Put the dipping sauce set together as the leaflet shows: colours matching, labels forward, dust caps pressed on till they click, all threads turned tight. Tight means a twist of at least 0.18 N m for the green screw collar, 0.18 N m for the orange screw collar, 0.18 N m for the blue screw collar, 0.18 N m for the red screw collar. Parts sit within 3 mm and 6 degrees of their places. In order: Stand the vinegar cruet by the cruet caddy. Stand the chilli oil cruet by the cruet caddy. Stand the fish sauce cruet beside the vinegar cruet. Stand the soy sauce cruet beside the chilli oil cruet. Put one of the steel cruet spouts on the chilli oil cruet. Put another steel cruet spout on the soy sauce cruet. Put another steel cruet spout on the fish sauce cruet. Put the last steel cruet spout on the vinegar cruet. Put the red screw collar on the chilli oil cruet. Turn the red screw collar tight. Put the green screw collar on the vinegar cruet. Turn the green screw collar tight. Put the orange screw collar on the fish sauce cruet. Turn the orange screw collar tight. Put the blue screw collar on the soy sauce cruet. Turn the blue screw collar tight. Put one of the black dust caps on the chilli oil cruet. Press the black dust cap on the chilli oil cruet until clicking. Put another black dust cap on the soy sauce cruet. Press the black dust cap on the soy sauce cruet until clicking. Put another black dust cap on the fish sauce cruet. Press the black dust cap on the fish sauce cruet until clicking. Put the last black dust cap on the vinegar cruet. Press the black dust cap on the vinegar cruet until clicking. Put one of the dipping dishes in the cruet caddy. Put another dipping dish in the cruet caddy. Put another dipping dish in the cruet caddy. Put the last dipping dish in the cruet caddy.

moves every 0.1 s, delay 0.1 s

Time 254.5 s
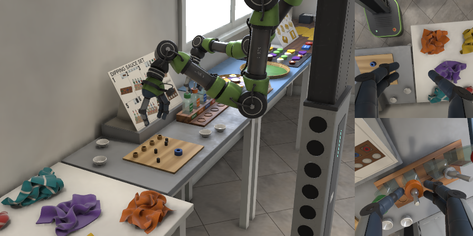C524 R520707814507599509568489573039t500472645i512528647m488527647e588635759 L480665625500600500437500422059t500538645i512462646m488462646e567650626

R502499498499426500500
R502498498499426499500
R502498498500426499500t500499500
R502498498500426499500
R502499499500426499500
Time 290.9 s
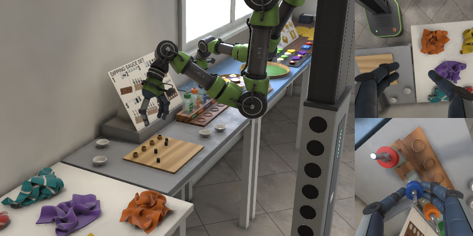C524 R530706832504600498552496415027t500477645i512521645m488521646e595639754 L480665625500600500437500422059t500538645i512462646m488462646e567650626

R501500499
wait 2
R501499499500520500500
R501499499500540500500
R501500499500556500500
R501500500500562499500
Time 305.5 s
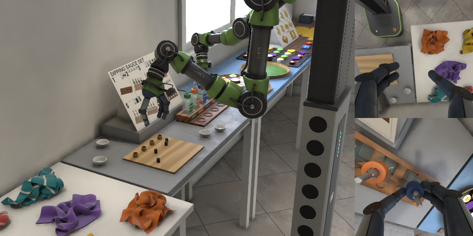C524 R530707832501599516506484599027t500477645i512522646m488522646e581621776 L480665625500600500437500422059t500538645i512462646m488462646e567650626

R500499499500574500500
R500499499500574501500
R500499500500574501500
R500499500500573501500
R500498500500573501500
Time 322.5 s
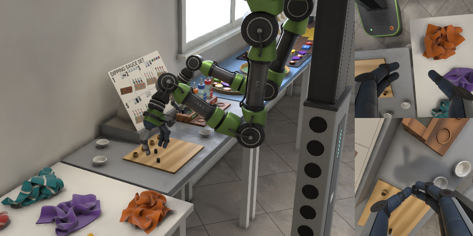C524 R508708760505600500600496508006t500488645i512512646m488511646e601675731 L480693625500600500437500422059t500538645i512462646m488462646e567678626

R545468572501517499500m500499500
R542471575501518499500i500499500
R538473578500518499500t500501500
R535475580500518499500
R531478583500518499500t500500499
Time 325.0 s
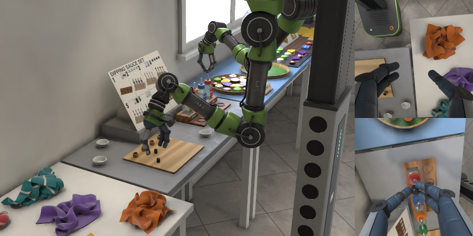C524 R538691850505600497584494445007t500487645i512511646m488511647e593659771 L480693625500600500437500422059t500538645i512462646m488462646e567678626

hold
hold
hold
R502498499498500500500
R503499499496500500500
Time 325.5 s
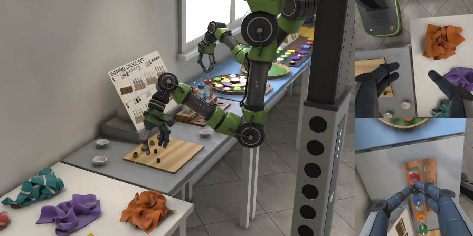C524 R537691849505600497584494445007t500487646i512511646m488511647e593659771 L480693625500600500437500422059t500538645i512462646m488462646e567678626

R503501499
R503504499
R502508498
R501510498
R501510498
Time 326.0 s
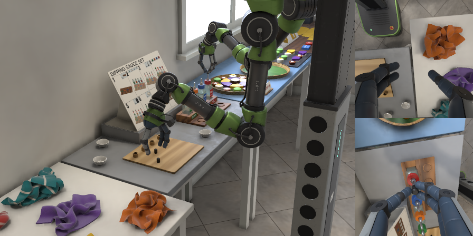C524 R538693849505600493584492446007t500487646i512511646m488511647e593658772 L480693625500600500437500422059t500538645i512462646m488462646e567678626

R500508499
hold
R501502499
R501500499
hold
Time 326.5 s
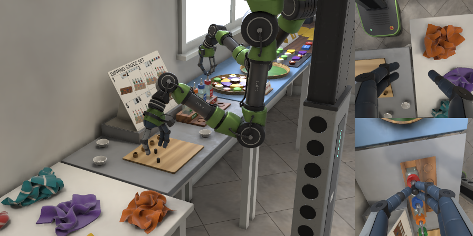C524 R538696849505600493584492446007t500487646i512511646m488511647e594659771 L480693625500600500437500422059t500538645i512462646m488462646e567678626

hold
Ri500501500
Ri500501500
Rt500499500m500501500
Rt500497500i500502500m500503500
R500501499t500496500i500503500m500504500
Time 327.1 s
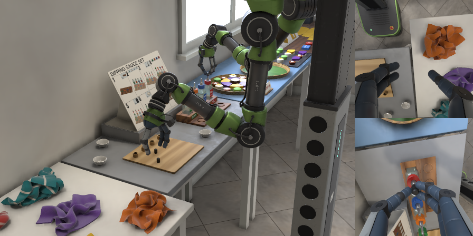C524 R538696849505600493584492446009t500486646i512512646m488512647e594659771 L480693625500600500437500422059t500538645i512462646m488462646e567678626

R500502499t500495500i500505500m500505500
R501503499t500495500i500505500m500506500
R501502499
R501496499501500500500
R501488498502500500500m500501500
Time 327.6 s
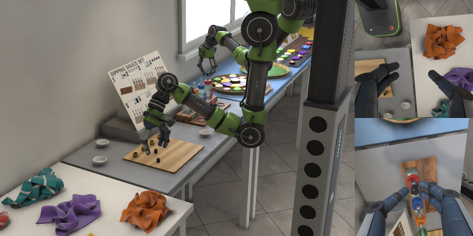C524 R538697849505600494584492446021t500480646i512518647m488518647e594659771 L480693625500600500437500422059t500538645i512462646m488462646e567678626

R503480497503500501500
R507477494503500501500
R512484491
R515494489
R513505491
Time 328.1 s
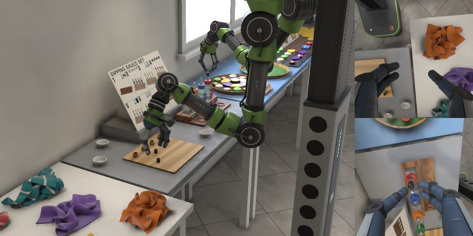C524 R541691847504600497584495445021t500480646i512518647m488519647e596661769 L480693625500600500437500422059t500538645i512462646m488462646e567678626

R507510495
R503513498
R501514499
hold
R502512498
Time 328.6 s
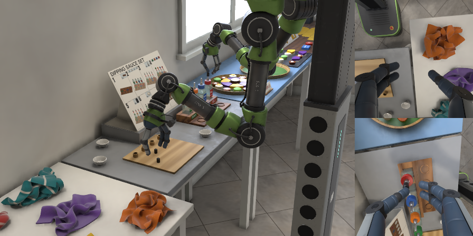C524 R543692847503600498584496445018t500483644i512518647m488519647e597663767 L481693624500600500437500422059t500538645i512462646m488462646e567678626

R502512498t500496502
Rt500495503
Rt500494503
Rt500493504
R502508498
R502502498t500492504
R502492498t500492504
R502480498t500492503
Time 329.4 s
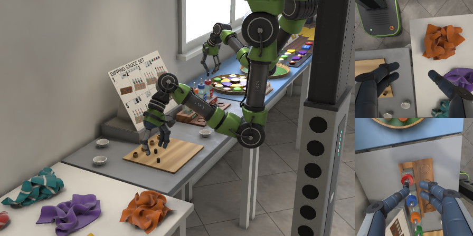C524 R543692846503600498584497445020t500481645i512518647m488519647e597663767 L480694625500600500437500422059t500538645i512462646m488462646e567678626

R499475492499498499500
R496479481500496499500t500501499
R491493464500493499500t500504498
R487507449500490500500t500505498
R482516436500487500500
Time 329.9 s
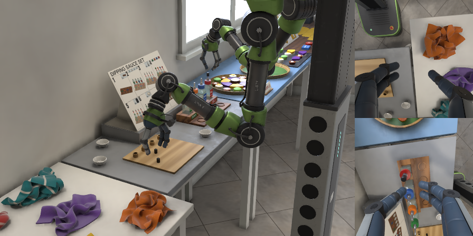C524 R541686840505600498586495450024t500478646i512518647m488519647e597665763 L481693625500600500437500422059t500538645i512462646m488462646e567678626

R480521427500485500500
R478524422500483500500
R478524420499483500500 L501500499
R476524420499483500500
R474524420499483500500
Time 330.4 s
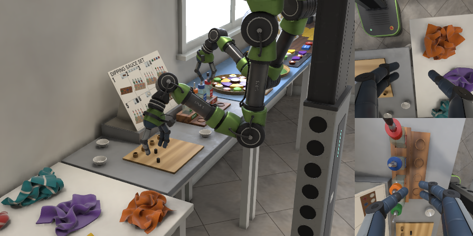C524 R533695809505600499595495470021t500480646i512518647m488519647e602673745 L480693625500600500437500422059t500538645i512462646m488462646e567678626

R472525421499483500500
R469526422499483500500
R466525424500483501500
R464525425500483501500
R462525426499482501500
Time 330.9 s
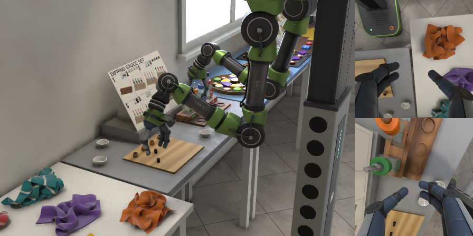C524 R521706777506600500600494494021t500480646i512518647m488519647e606676732 L481693625500600500437500422059t500538645i512462646m488462646e567678626

R459525428499482500500
R456525430499483500500
R453525431499483501500
R452525432499483501500
R452524433499483501500
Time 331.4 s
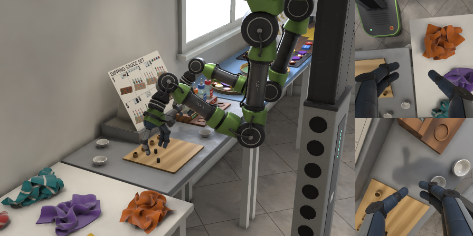C524 R506715750506600501598494516021t500480646i512518647m488519647e601676729 L481693625500600500437500422059t500538645i512462646m488462646e567678626

R455523437500484501500
R460520444500486501500
R468516456499488501500
R477510469499492501500
R486506482499495501500
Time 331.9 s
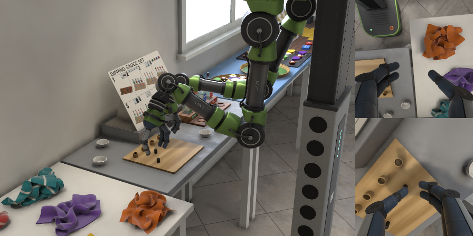C524 R488725723506600503592494539021t500480646i512518647m488519647e586671724 L480694624500600500437500422059t500538645i512462646m488462646e567678626

R494502491
hold
hold
hold
hold
hold
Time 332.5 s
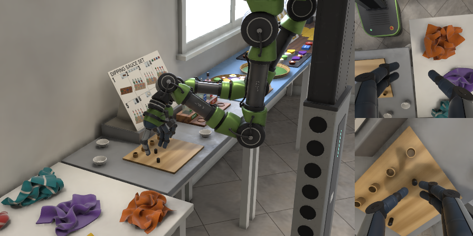C524 R485726720505600502591495542021t500480646i512518647m488519647e585670723 L480694624500600500437500422059t500538645i512462646m488462646e567678626

hold
R501500502
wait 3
R502504501
R502509502
R502516502
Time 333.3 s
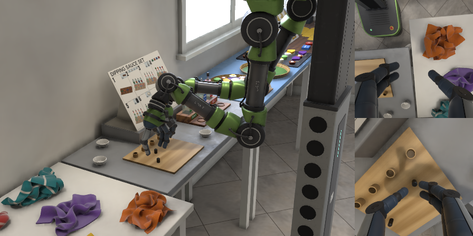C524 R485727720505600502591495542021t500480646i512518647m488519647e585670724 L480694625500600500437500422059t500538645i512462646m488462646e567678626

R501520501
R501520501
R501516500
R501510500
hold
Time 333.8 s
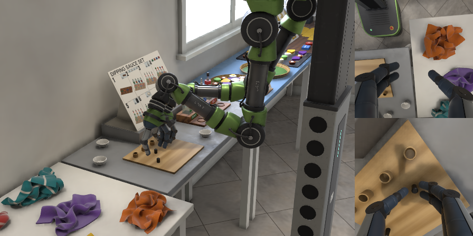C524 R485734721505600502591495542021t500480646i512518647m488519647e585670724 L480694625500600500437500422059t500538645i512462646m488462646e567678626

hold
hold
Rt500505500i500496500m500495500
Ri500495500m500494500
Rt500505500m500494500
Rt500502499i500499499m500498499
